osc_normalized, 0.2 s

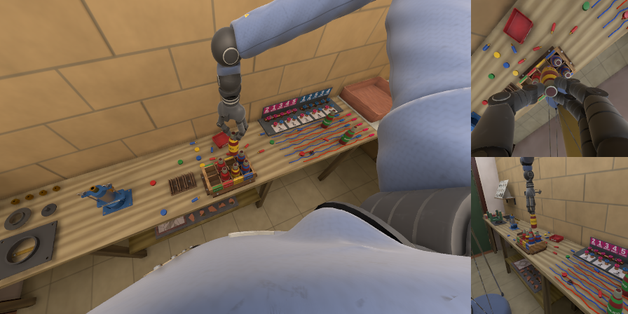R 608 -137 1149, -1 -3 -100, -60 -80 2, 14, tips 0 -19 176, 15 17 178, -15 16 177. Base. Head -15 57. Camera 126 -23 1725, 52 -14 -84, -26 -97 0

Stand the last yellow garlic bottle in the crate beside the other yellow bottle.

[-0.011, 0.071, -0.205, 0.007, 0.009, 0.010, 1.00, 0.000, 0.000, 0.000, 0.000, 0.000, 0.000, 0.000, 0.000, 0.000, 0.000, 0.000, 0.000, 0.000, 0.000]
